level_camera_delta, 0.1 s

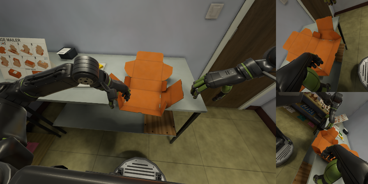R 285 330 261, 0 100 3, -98 -1 22, 64, tips 15 8 124, 21 85 126, 4 89 126, -12 87 121, -28 86 109. L -87 382 272, -13 99 -10, -72 -16 -68, 66, tips 15 -7 124, 21 -87 126, 4 -89 125, -13 -87 121, -28 -92 108. Base. Head 6 49. Camera 1349, 0 75 66, 100 0 0

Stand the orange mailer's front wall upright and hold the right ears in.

R475497528505493506477t500514500i500488500m500488500r500488500l500489500 L510510497503487498485t500494500i500507500m500511500r500509500l500508501 B500500500
